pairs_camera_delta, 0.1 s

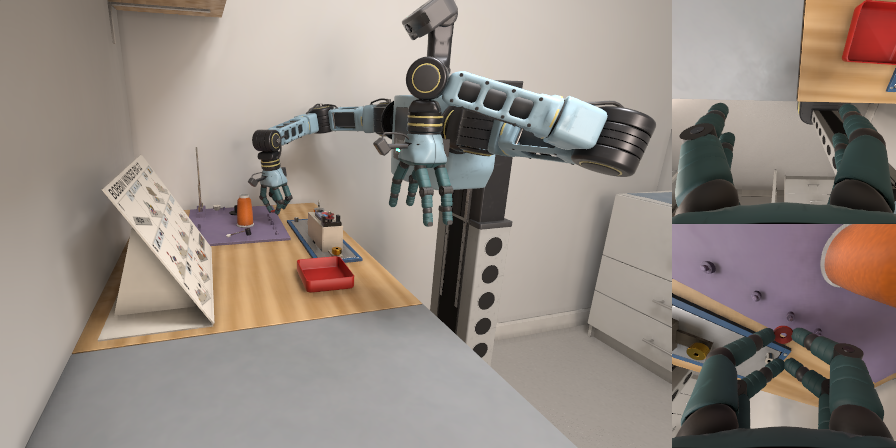R -189 -53 1347, 9 91 41, -76 -20 62, 16, tips 18 -16 130, 19 16 130, -19 7 127, -19 -7 127. L 149 -29 750, -2 96 29, -31 -28 91, 112, tips 19 66 131, 19 -66 131, -19 -66 131, -19 66 131. Base. Camera 406, 2 -96 -29

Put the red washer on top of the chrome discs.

R: position x=+45 y=-35 z=-42 rotation rx=+0.1 ry=+0.4 rz=+0.0 grip=-15 thumb thumb_x=+0 thumb_y=+7 thumb_z=-2 index index_x=+0 index_y=-11 index_z=-4 middle middle_x=+0 middle_y=-1 middle_z=-1 ring ring_x=+0 ring_y=+2 ring_z=-1 | L: position x=+0 y=+0 z=+0 rotation rx=+0.0 ry=+0.0 rz=+0.1 | base forward=+0 left=+0 turn_left=+0.0
